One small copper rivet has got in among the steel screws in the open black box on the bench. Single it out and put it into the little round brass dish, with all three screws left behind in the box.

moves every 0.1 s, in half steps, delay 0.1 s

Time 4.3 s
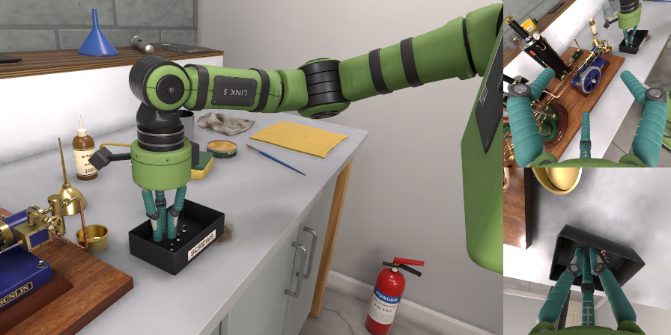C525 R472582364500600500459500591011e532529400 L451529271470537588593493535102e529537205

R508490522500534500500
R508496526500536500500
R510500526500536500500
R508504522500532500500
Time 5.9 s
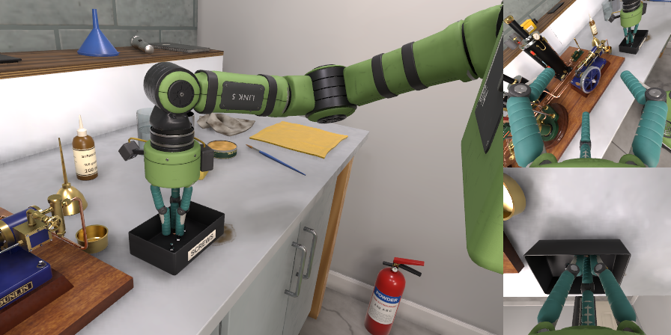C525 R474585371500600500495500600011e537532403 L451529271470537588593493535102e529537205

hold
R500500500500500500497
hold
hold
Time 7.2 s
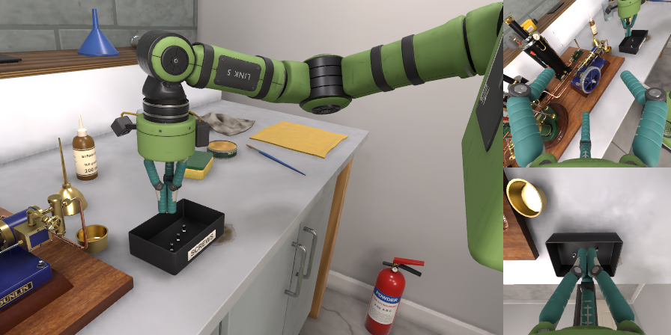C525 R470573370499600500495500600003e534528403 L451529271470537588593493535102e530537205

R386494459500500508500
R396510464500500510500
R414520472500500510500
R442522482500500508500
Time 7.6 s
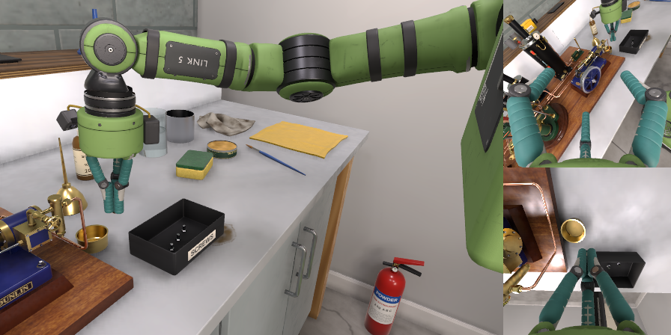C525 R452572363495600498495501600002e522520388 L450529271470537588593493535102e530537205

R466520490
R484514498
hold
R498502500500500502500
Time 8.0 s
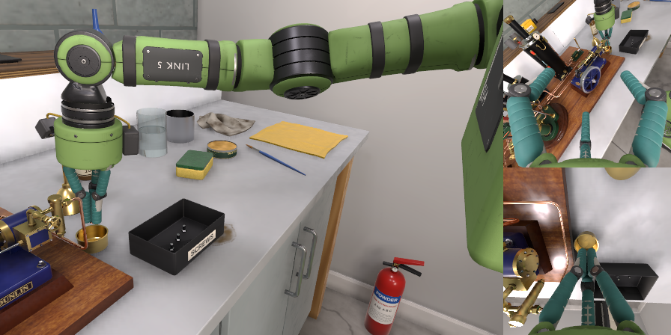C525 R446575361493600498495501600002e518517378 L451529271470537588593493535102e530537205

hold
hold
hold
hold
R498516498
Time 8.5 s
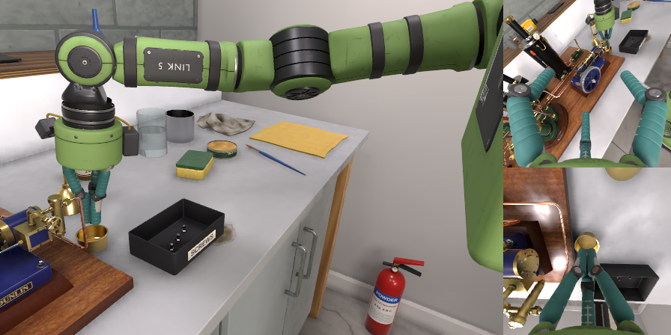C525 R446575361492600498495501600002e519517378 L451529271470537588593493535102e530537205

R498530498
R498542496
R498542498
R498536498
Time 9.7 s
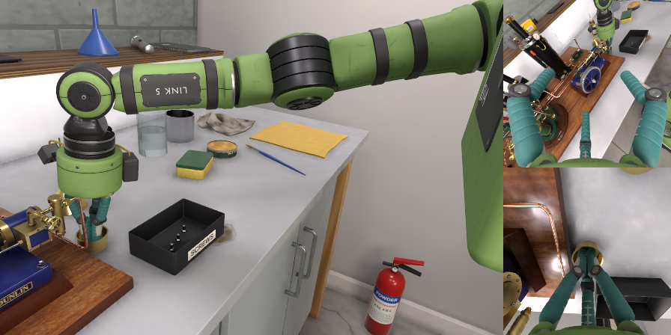C525 R445585361492600498495501600003e518519373 L451529271470537588593493535102e530537205

hold
R500496500500500500496
R500492500
R500482502
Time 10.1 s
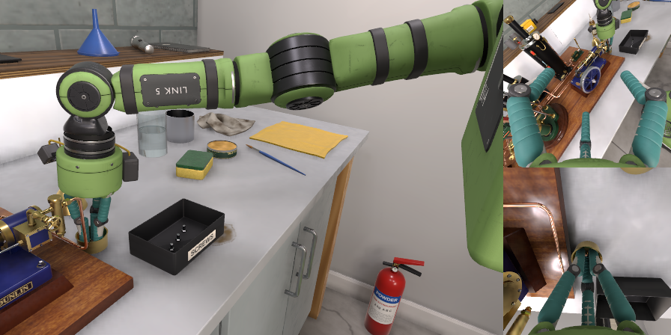C525 R445585360492600498495501600005e518519373 L451529271470537588593493535102e530537205

R500472502500500500504
R502460502
R502448500500500502513
R502438500500500510500
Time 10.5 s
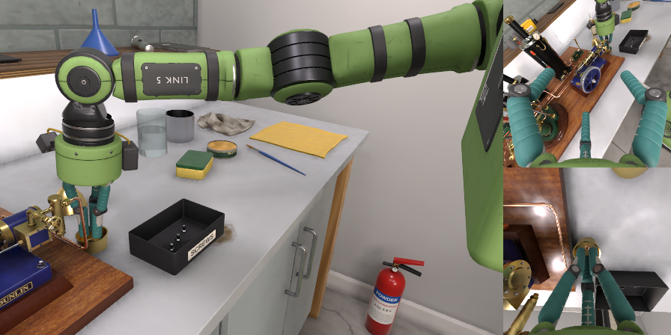C525 R446580361492600498495501600011e518518376 L451529271470537588593493535102e530537205

R502430504500500520514
R506426508500500530500e534518584
R510422510500500536515e542522584
R514422512500500540500
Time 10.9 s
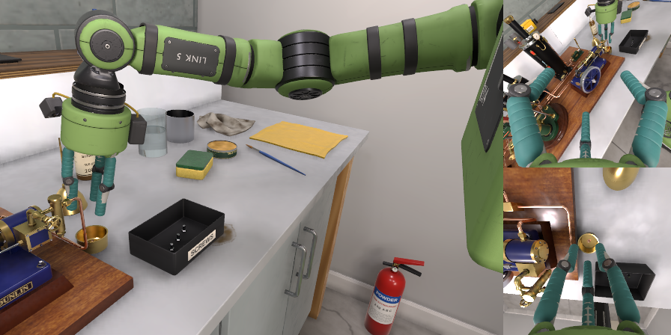C525 R446567361479598498495501600035e522519387 L451529271470537588594493535102e530537206

R518422516502500540514
R522424518500500542500
R526426520500500540514
R530428522500500542500
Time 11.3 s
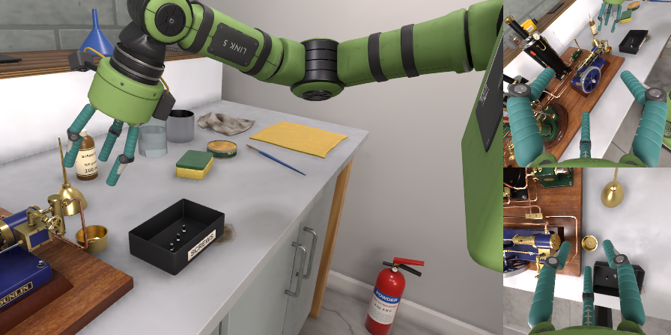C525 R449554364455589499495499600059e530522401 L451529271470537588594493535102e530537206

R530428524502500542515
R530436524502500540500
R526446522500500540506
R520460518500500534500
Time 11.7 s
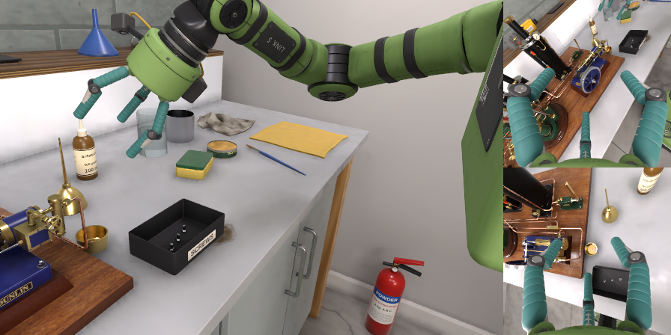C525 R455541369434575499496498600084e539524412 L451529271470537588594493535102e530537205

R516472512500500526500
R508484506
R504494502500500506500
hold
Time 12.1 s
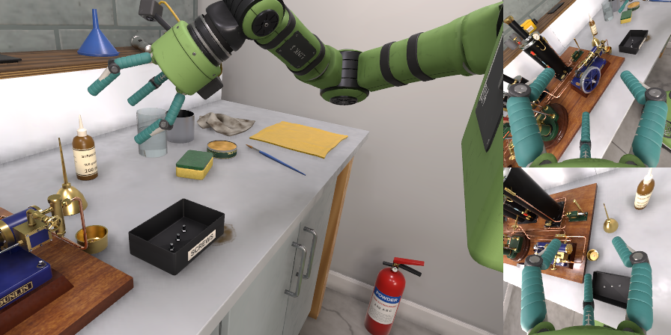C525 R457537371424565499496497600085e546526417 L451529271470537588594493535102e530537205

hold
hold
hold
hold
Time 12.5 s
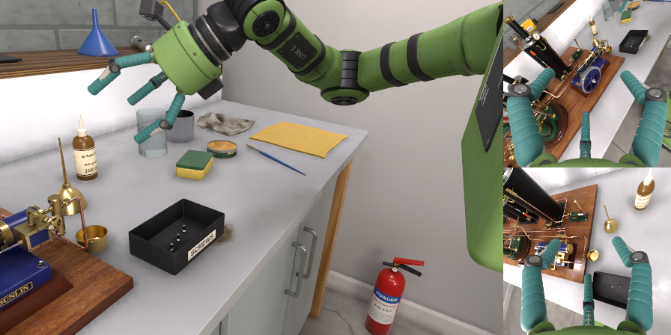C525 R457537371423564499496497600085e547526417 L451529271470537588593493535102e530537205

hold
hold
hold
hold
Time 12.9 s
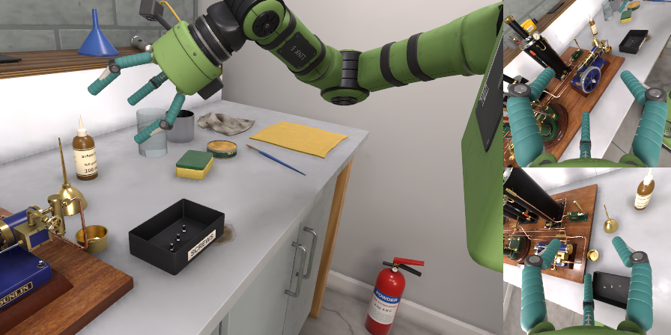C525 R457537371423564499496497600085e547526417 L451529271470537588593493535102e530537205

done
